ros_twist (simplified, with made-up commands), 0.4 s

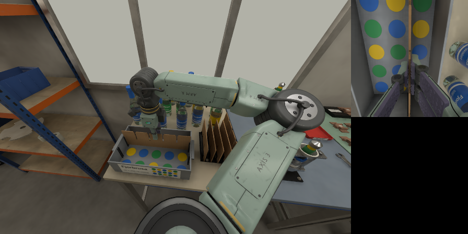R 550 128 106, 1 0 -100, 100 0 1, 2. Base. Head 6 42. Camera 239 9 505, 74 8 -67, 11 -99 0

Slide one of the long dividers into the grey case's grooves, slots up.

twist: {linear: {x: 0.000, y: 0.000, z: -0.030}, angular: {x: 0.00, y: 0.00, z: 0.00}}
gripper: {position: 0.000}
cmd_vel: {linear: {x: 0.000, y: 0.000}, angular: {z: 0.000}}
head: {pan: 0.00, tilt: 0.00}
